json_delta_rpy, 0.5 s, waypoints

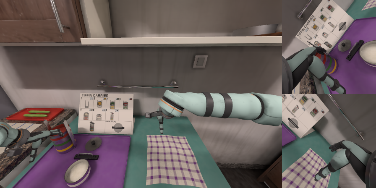R 526 -71 245, 0 0 -100, 100 0 0, 81, tips 13 -10 103, 18 89 104, 3 90 105. L 444 451 161, -1 -1 -100, -98 18 1, 81, tips 13 25 95, 18 -103 95, 3 -103 97. Base. Camera 169 6 576, 90 4 -43, 4 -100 -1

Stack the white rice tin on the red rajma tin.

{"right": {"position": {"x": 0.5, "y": 0.2, "z": 0.8}}, "left": {"position": {"x": -34.8, "y": -113.4, "z": -60.4}, "rotation": {"roll": 0.2, "pitch": -0.5, "yaw": -3.4}, "thumb": {"thumb_x": 0.0, "thumb_y": -0.2, "thumb_z": 0.0}, "index": {"index_x": 0.0, "index_y": 0.0, "index_z": -0.1}, "middle": {"middle_x": 0.1, "middle_y": -0.1, "middle_z": -0.1}}, "base": {"forward": 0.1, "left": -0.1, "turn_left": 0.0}}
